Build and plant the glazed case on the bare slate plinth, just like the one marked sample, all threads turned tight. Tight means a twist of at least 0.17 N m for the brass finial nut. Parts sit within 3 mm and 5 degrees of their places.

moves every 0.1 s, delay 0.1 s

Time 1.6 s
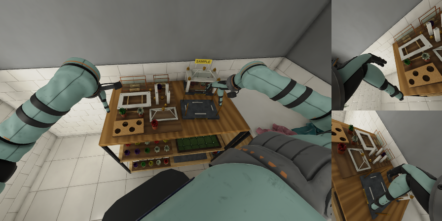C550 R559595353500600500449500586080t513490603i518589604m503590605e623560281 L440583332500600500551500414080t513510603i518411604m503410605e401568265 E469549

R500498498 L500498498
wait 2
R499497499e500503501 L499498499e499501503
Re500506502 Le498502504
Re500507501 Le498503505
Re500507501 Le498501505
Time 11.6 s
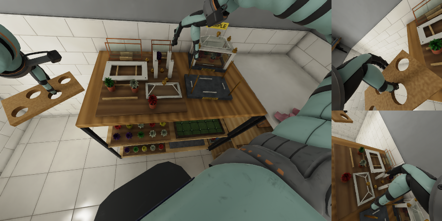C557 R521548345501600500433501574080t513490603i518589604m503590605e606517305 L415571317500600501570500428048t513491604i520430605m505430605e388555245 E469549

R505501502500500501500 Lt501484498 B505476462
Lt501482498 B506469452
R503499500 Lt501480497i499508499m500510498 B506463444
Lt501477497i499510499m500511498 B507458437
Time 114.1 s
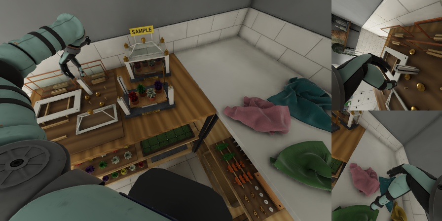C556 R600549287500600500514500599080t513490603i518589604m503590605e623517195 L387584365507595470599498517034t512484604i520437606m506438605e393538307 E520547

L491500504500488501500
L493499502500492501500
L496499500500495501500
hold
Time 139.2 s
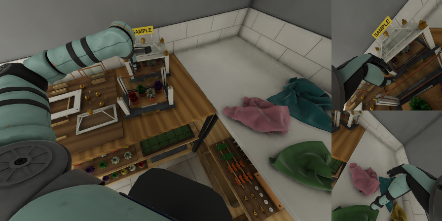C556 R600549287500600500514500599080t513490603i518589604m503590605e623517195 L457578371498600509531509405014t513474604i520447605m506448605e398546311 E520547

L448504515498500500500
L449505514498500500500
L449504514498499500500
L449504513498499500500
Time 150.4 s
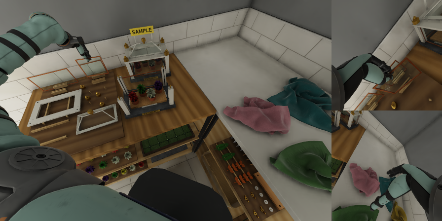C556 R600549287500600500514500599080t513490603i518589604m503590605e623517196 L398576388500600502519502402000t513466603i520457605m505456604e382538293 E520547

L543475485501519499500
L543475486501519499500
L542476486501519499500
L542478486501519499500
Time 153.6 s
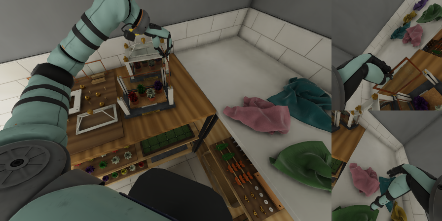C556 R600549287500600500514500599080t513490603i518589604m503590605e623517195 L496561358511599503405511472000t512466603i520457605m505456604e412552320 E520547

L499500499
hold
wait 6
L500500499
L500502499
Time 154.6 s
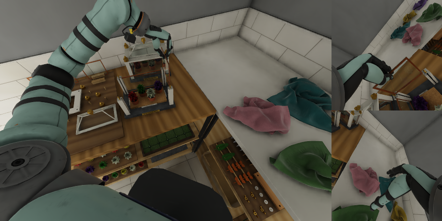C556 R600549287500600500514500599080t513490603i518589604m503590605e623517195 L496562358511599503405511472000t512466603i520457605m505456604e412553320 E520547

L499502499
L499502499
hold
hold
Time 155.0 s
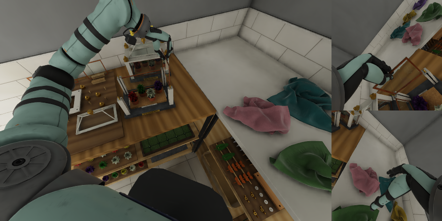C556 R600549287500600500514500599080t513490603i518589604m503590605e623517195 L496563358511599503405511472000t512466603i520457605m505456604e411554319 E520547

Lt503473486i495517492m499512494
hold
L499499499
L499505499
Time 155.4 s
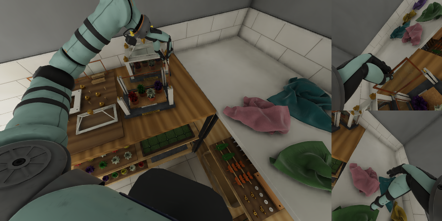C556 R600549287500600500514500599080t513490603i518589604m503590605e623517195 L496564358511599503405511472000t512466603i520457606m506456605e411554319 E520547

L499512499
L500520499e501517497
L500527499
L499532499
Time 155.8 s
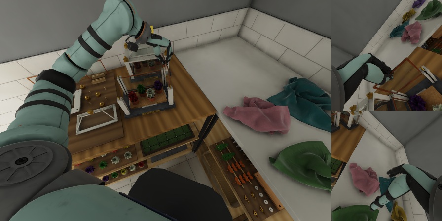C556 R600549287500600500514500599080t513490603i518589604m503590605e623517195 L496570358511599503405511472000t512466604i520457606m506456605e411558319 E520547

L499535498
L499531499
L499524499t503479490i497512494m499509495
L499517499t501492497i499504498m500503498
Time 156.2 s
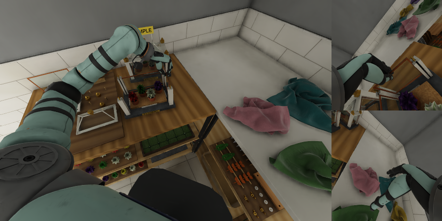C556 R600549288500600500514500599080t513490603i518589604m503590605e623517195 L496585358511599503405511472000t512466604i520457606m506456605e410567316 E520547

L499511499t500501500i500499500m500499500
L500505499t500501500i500499500
Lt500502500i500498500m500498500
Lt500502500i500498500m500498500
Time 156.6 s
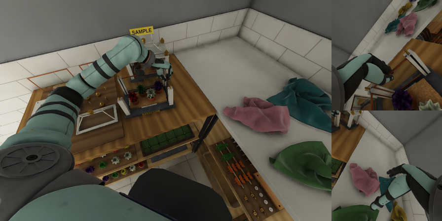C556 R600549288500600500514500599080t513490603i518589604m503590605e623517196 L496591358511599503405511472000t512468604i520456606m506455605e410570314 E520547

L499499499t500505500i500492500m500494500
Lt500506500m499494500
Lt501504500
hold
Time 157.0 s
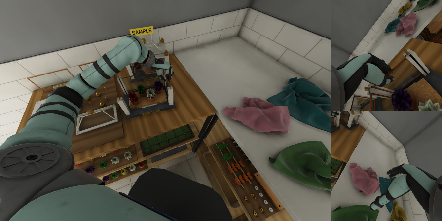C556 R600549288500600500514500599080t513490603i518589604m503590605e623517195 L496591358511599503405511472010t512472604i520450606m506450605e410570314 E520547

L499490499
L499480500
L492471503500497500500
L482464506499493500500
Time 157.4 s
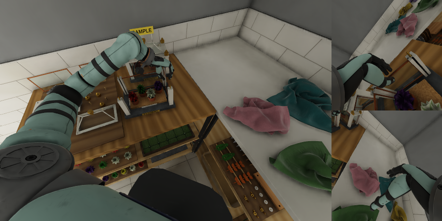C556 R600549288500600500514500599080t513490603i518589604m503590605e623517195 L496587358511599503405511472014t513474604i520447606m505448605e410568315 E520547

L471471510499488501500
L461483514499484501500
L457491515499482501500e478490487
L456495516499482502500
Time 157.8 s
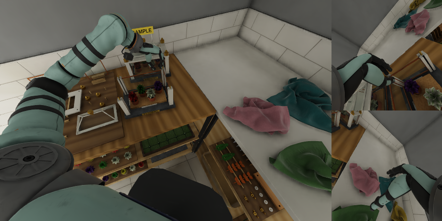C556 R600549288500600500514500599080t513490603i518589604m503590605e623517195 L484576363509599504411510456014t513474604i520447606m505448605e402559313 E520547

L457497516499482502500
L458497516499482502500
L457497516499482502500
L457498516499482501500
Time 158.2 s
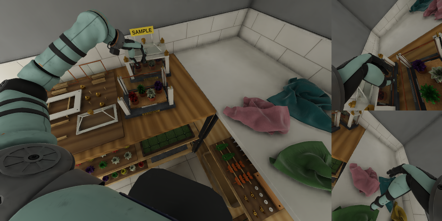C556 R600549288500600500514500599080t513490603i518589604m503590605e623517195 L465574371506600504427507432014t513474604i520447606m505448605e393554307 E520547

L457500516499482501500
L457501515499483502500
L457501515499483502500
L458502516499482501500
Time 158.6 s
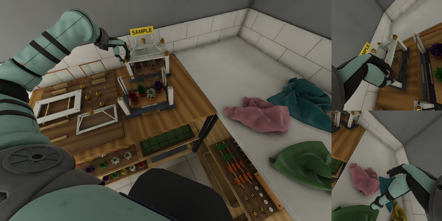C556 R600549288500600500514500599080t513490603i518589604m503590605e623517196 L445575379504600503447504415014t513474604i520447606m505448605e387549301 E520547

L458503516499482501500
L457504516499482501500
L457505516499482501500
L458506516499482501500
